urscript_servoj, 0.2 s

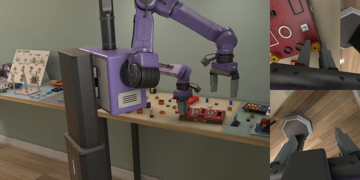R joints 170 -19 -33 126 44 -68 -27, 363 -370 244, 0 0 -100, 0 -100 0, 94. L joints 75 14 93 96 -69 -110 -145, 427 -37 49, 0 0 -100, -99 -13 0, 24. Torso joints 722. Base. Camera -508 -1185 600, 48 83 -28, 86 -51 -5
servoj([2.9599, -0.3341, -0.5707, 2.2032, 0.7763, -1.1857, -0.4719]) # right
rq_move(0) # right
servoj([1.3017, 0.2496, 1.6181, 1.6753, -1.2088, -1.9214, -2.5394]) # left
rq_move(191) # left
set_torso([0.722])
set_base([0.000, 0.000, 0.0000])

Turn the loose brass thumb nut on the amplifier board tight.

servoj([2.9597, -0.3335, -0.5714, 2.2036, 0.7760, -1.1849, -0.4730]) # right
servoj([1.3181, 0.2502, 1.6038, 1.6756, -1.2024, -1.9047, -2.3615]) # left
rq_move(161) # left
set_base([0.000, 0.000, 0.0002])
